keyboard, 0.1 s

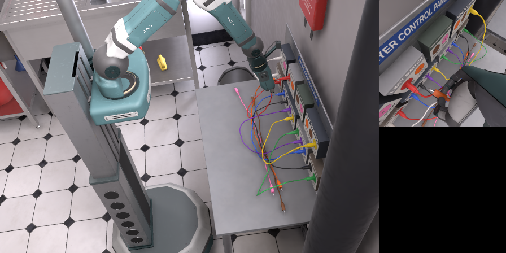R 179 1084 1105, 18 74 65, 16 63 -76, 1, tips 17 35 106, 18 57 108, 6 45 63. Camera 1359, -10 76 64, 99 13 0

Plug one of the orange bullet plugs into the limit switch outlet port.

> d12 f7 s3 e1 x1
